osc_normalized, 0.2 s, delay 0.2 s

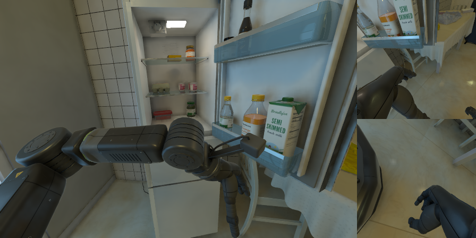R 142 -347 268, -42 0 -91, 91 0 -42, 20, tips 15 23 124, 15 71 125, 6 43 74, -10 40 66, -22 39 59. L 417 -23 1024, -20 -36 -91, -96 28 10, 96, tips 15 15 121, 21 -105 124, 4 -109 124, -12 -110 120, -27 -102 103. Base. Head 19 9. Camera 165 29 1315, 90 32 -30, 32 -95 -5

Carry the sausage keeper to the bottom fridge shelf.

[0.000, 0.001, 0.002, 0.000, 0.000, 0.000, 0.59, 0.000, 0.000, 0.000, 0.000, 0.000, 0.000, 0.000, 0.000, 0.000, 0.000, 0.000, 0.000, 0.000, 0.000, 0.000, -0.094, 0.324, -0.167, 0.099, -0.092, -0.426, -1.00, 0.000, 0.000, 0.000, 0.000, 0.000, 0.000, 0.000, 0.000, 0.000, 0.000, 0.000, 0.000, 0.000, 0.000, 0.000, 0.000, 0.000, 0.000, 0.000, 0.000]
